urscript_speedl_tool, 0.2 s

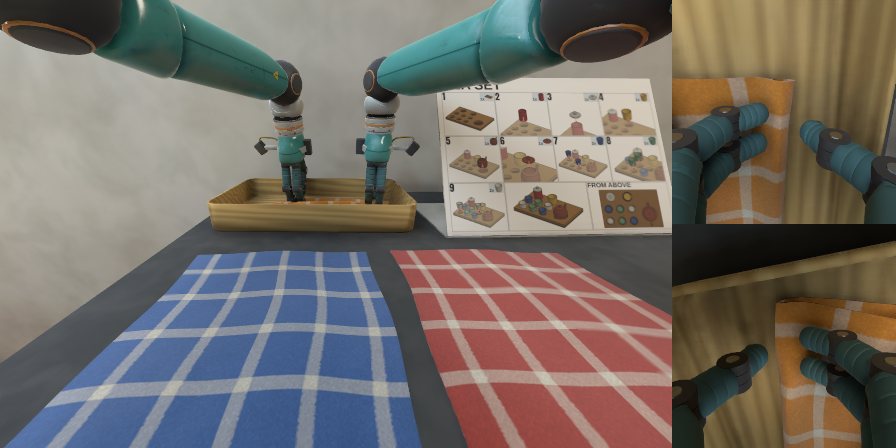R 90 149 519, 1 99 16, -15 16 -98, 21, tips 0 -20 145, 12 19 147, -12 19 146. L -90 148 546, 4 96 26, 14 -27 95, 22, tips 0 20 145, 12 -19 147, -12 -19 147. Base. Head 0 23. Camera 974, 0 39 92, 100 0 0

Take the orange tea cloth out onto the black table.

speedl(in_tool([0.000, 0.002, 0.007, 0.00, 0.00, 0.00]), a=5) # right
rq_move(211) # right
set_thumb([0.000, 0.000, 0.000]) # right
set_index([0.000, 0.000, 0.000]) # right
set_middle([0.000, 0.000, 0.000]) # right
speedl(in_tool([-0.002, 0.000, 0.002, 0.00, 0.00, 0.00]), a=5) # left
rq_move(210) # left
set_thumb([0.000, 0.000, 0.000]) # left
set_index([0.000, 0.000, 0.000]) # left
set_middle([0.000, 0.000, 0.000]) # left
set_base([0.000, 0.000, 0.00])
set_head([0.00, 0.00])
